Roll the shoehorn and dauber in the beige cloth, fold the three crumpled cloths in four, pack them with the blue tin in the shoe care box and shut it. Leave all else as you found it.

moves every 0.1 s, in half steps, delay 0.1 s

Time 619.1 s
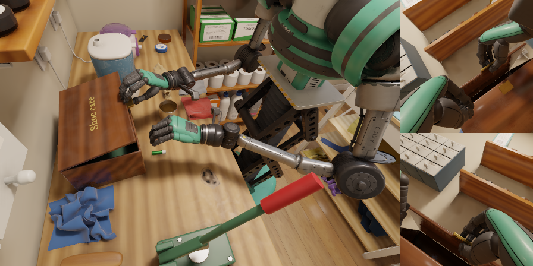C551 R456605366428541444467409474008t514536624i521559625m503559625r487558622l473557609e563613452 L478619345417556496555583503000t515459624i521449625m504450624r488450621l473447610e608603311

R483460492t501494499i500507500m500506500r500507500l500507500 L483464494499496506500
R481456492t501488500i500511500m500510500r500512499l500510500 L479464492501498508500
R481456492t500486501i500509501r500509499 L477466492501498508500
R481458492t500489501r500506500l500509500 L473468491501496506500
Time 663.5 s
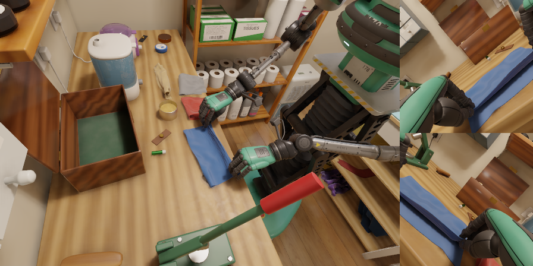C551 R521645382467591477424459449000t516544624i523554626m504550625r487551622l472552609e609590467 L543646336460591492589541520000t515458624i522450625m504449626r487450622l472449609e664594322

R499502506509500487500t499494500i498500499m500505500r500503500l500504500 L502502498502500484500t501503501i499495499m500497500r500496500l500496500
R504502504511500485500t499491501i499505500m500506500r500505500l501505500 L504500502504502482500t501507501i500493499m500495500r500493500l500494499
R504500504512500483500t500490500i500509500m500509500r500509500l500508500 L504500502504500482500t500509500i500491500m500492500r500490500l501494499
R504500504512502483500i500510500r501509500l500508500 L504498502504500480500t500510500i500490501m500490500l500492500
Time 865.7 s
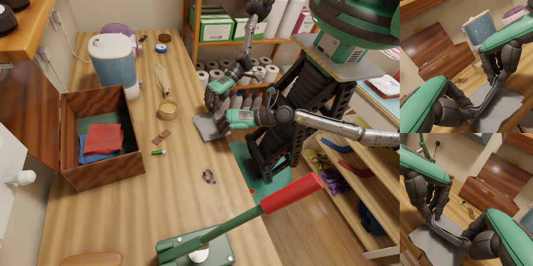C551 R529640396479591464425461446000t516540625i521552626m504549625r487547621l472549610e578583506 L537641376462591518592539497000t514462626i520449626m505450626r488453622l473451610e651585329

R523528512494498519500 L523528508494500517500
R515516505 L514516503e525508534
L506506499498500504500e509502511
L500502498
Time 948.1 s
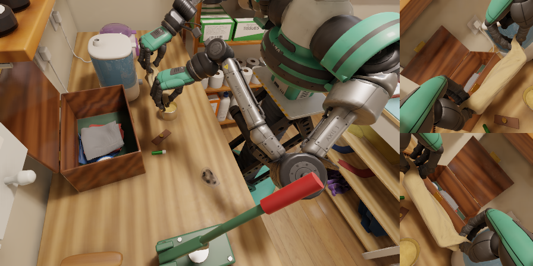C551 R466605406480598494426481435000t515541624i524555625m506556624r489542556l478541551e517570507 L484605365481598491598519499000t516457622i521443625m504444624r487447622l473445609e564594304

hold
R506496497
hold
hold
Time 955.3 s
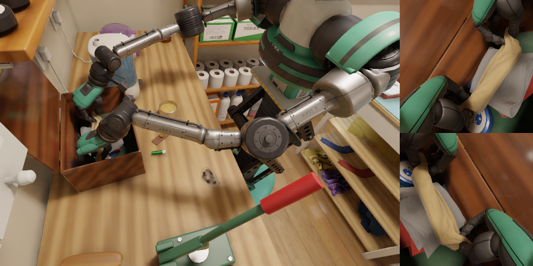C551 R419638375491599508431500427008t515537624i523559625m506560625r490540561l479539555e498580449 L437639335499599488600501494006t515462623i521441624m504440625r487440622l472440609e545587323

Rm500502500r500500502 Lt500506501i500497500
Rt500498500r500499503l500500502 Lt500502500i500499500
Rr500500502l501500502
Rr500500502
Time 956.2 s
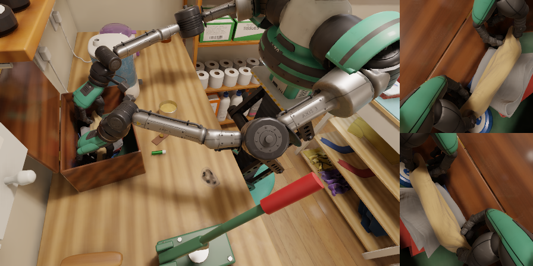C551 R419638376491599508431500427030t515524624i523570625m507569625r490540566l479539560e498581449 L437639335499599488600501494030t515476624i521431625m504430625r487430622l472428609e545588322

Li500499500
hold
hold
hold
Rt500494500i500505500m500506500 L502498500t500505500i500495500m500495500r500494500l500494500
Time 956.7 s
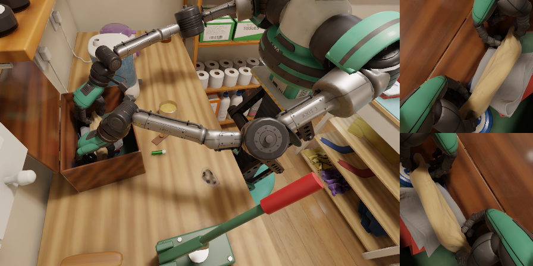C551 R419638376491599508431500427034t515522624i523572625m507571625r490540566l479539560e498581449 L437639335499599488600501494034t515478624i521429625m504428625r487428622l472426609e545588323

R502500500t500493500i500507500m500507500 Lt500507500i500493500m500493500r500493500l500493500
hold
hold
hold
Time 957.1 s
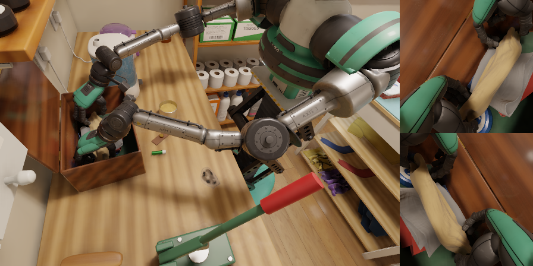C551 R419638376491599508431500427047t515516624i523578625m507578625r490540566l479539560e498581449 L437639335499599488600501494047t515484624i521422626m504422625r487422622l472419609e545588322

hold
L502498502
R502498502
hold
R502498502
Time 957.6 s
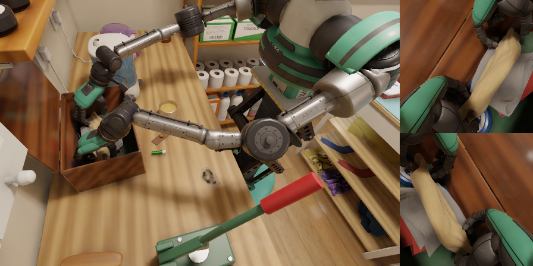C551 R419638376491599508431500427048t515516624i523578625m507578625r490540566l479539560e498581450 L437639335499599488600501494048t515485624i521422626m504422625r487422622l472419609e545588322

R502492500 L502492502
R502480502 L504480502e499490486
R502466502e491484513 L504466500e498486484
R502456502 L504456500
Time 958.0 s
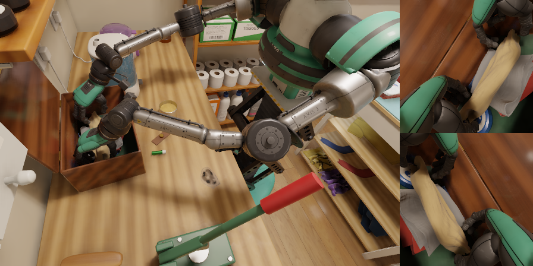C551 R420635376491599508431500427048t515516624i523578625m507578625r490540566l479539560e498580451 L438636335499599488600501494048t515485624i521422626m504422625r487422622l472419609e545586320

R502458500 L502460502
hold
L500494500
hold
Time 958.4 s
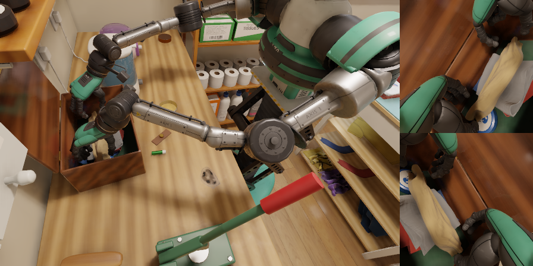C551 R420630376491599508431500427048t515516624i523578625m507578625r490540566l479539560e497577453 L438631336499599488600501494048t515485624i521422626m504422625r487422622l472419609e545585319

hold
R508460501500500502500 L508460503
R516420504496500502500 L517422506500500504500
R525394512492502505500 L527394509503498510500
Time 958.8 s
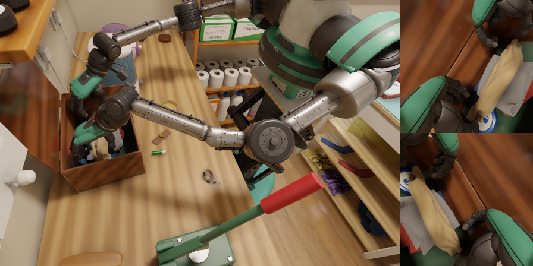C551 R421623376490599507431498427048t515516624i523578625m507578625r490540566l479539560e496576456 L439623336498599488600502494048t515485624i521422626m504422625r487422622l472419609e546584317

R532406517488504505500 L535406509503498512500
R523438512 L527438507503498508500
R511476505
hold
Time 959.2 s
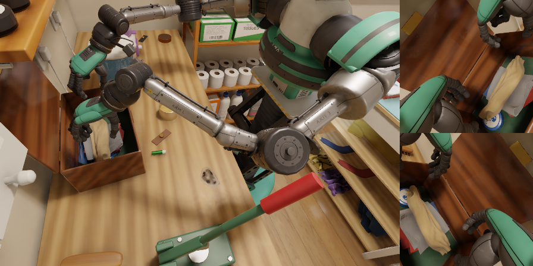C551 R426609379487599502430493429048t515516624i523578625m507578625r490540566l479539560e496574464 L444610338492599490600507496048t515485624i521422626m504422625r487422622l472419609e549583312

L496502498
hold
hold
hold
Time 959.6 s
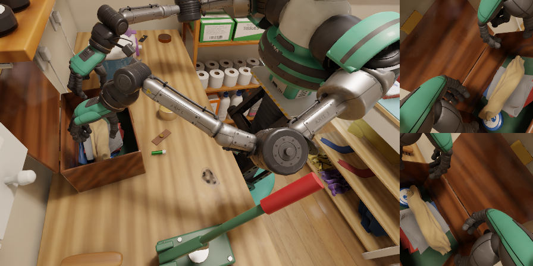C551 R425610378488599503430493429048t515516624i523578625m507578625r490540566l479539560e496574464 L443611338493599490600507496048t515485624i521422626m504422625r487422622l472419609e549583312

R502498500 L502498502
hold
R500498500
hold
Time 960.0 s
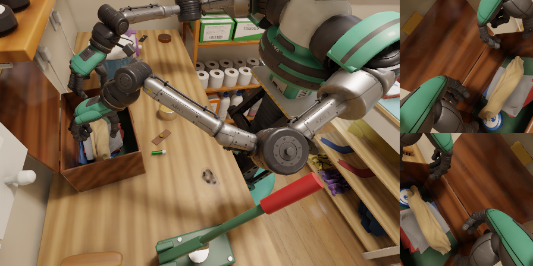C551 R426610378488599503430493429048t515516624i523578625m507578625r490540566l479539560e496573464 L444610338493599490600507496048t515485624i521422626m504422625r487422622l472419609e549583312

hold
R525492512496504500500e503498530 L506486497501494512500t500502500i500498500m500498500r500498500l500498500
R548486523494508499500 L512472497502490524500
R563482532494510499500 L516464494503488530500r500498500
R563480532492510499500 L516462496505488530500
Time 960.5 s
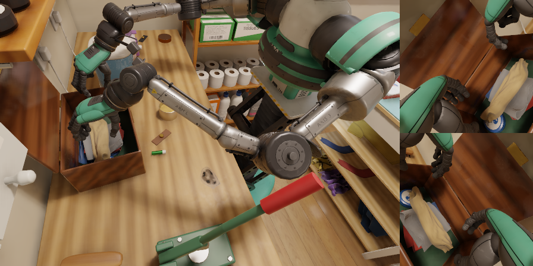C551 R431608381488599500428492431048t515516624i523578625m507578625r490540566l479539560e497574472 L445607337483598490599517500051t515486624i521420625m504420625r487420622l472418609e553586308

R563482530492510497500 L514464495505486532500
R561484530494510497500 L512466495503486532500t500502500i500498500m500498500r500498500l500498500
R561490528494512497500 L505466491501488532500e529514483
R561498528494514497500 L497464486499492534500r500498500
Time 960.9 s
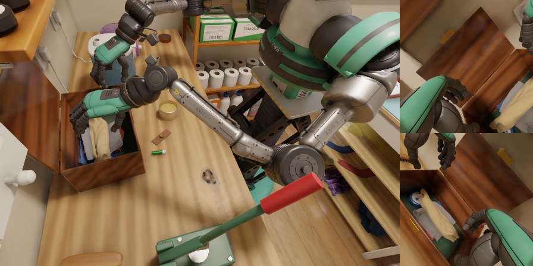C551 R444604387489599496423489437048t515516624i523578625m507578625r490540566l479539560e501575483 L446600336463592490592538510053t515487624i521419626m504419625r487419622l472416609e560590305

R559502530495516494500 L490464483499494536500
R559502530495516494500 L488466483497494536500
R559500529495516494500e520496540 L488464483498492538500
R557502527495516494500e517492535 L489466485498492538500
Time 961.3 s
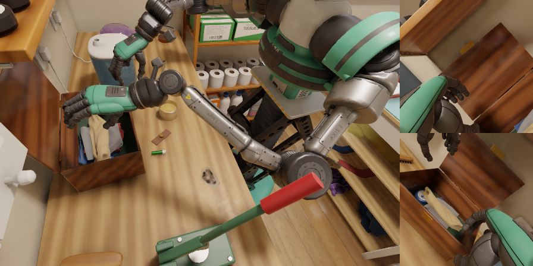C551 R456605393491599493416489446048t515516624i523578625m507578625r490540566l479539560e506575491 L444592333442580487579559514055t515488624i521418625m504418625r487417622l472415609e564594304

R540504524498514496500 L484466483495492537500
R524506518500510496500 L478468482493492535500
R511506513502510498500 L474468482491492533500
R509506511502510498500 L474472484491494531500
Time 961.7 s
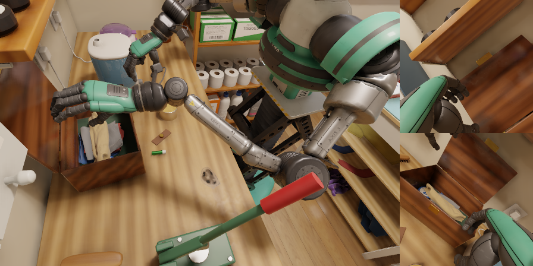C551 R463605397493599492412490454048t515516624i523578625m507578625r490540566l479539560e508574495 L439585329425563482561578515055t515488624i521418625m504418625r487417622l472415609e565599307

R507506507 L483482490494496521500
hold
hold
hold
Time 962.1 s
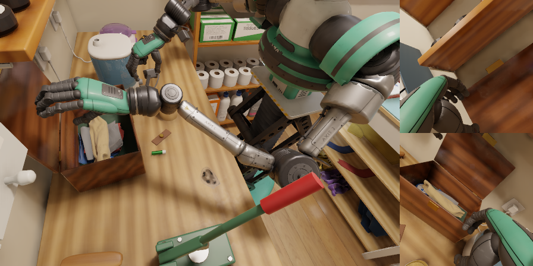C551 R464606399493600493410491457048t515516624i523578625m507578625r490540566l479539560e508575495 L436581328418553478551585514055t515488624i521418625m504418625r487417622l472415609e564600310

R500498500
hold
hold
R500500500 L500500498
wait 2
R500500500
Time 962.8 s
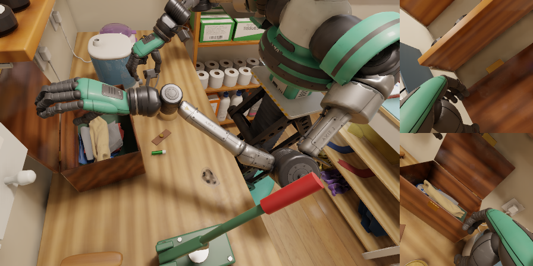C551 R464606399493600493410491457048t515516624i523578625m507578625r490540566l479539560e508575495 L436581327418553478551585514055t515488624i521418625m504418625r487417622l472415609e564600310

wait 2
L479486508500496502500
L457474514500494502500
L444466521500492500500
L445468517500492498500e445468531
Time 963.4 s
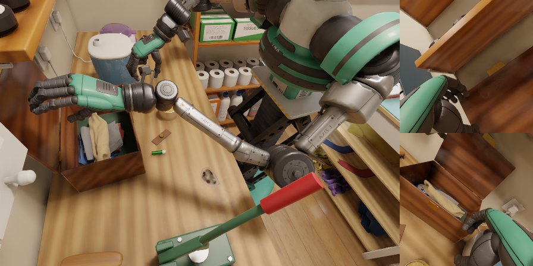C551 R464606399493600493410491457048t515516624i523578625m507578625r490540566l479539560e508575495 L431578329418552476550585515055t515488624i521418625m504418625r487417622l472415609e557598315

L455476508
L463486493
L467494487
L466492485
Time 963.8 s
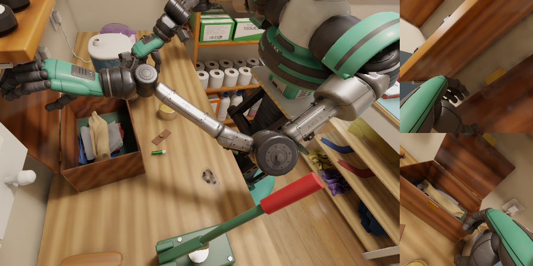C551 R464606399493600493410491457048t515516624i523578625m507578625r490540566l479539560e508575495 L422574330420553473551585517055t515488624i521418625m504418625r487417622l472415609e550593319

L465496487502500498500
L465496487502500496500
L465498487503500494500
L469498487501500494500
